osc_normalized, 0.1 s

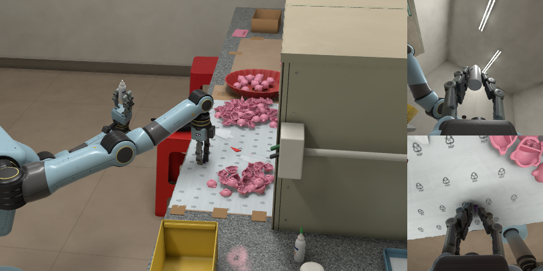R 759 -286 761, -1 0 -100, -80 -60 0, 14. L 649 50 930, -11 -39 91, -41 86 32, 26. Camera -256 -1681 1809, 52 71 -48, 80 -60 -1

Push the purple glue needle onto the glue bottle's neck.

[0.000, -0.002, 0.002, 0.000, 0.000, 0.000, 0.79, 0.000, 0.000, 0.000, 0.000, 0.000, 0.000, 1.00]
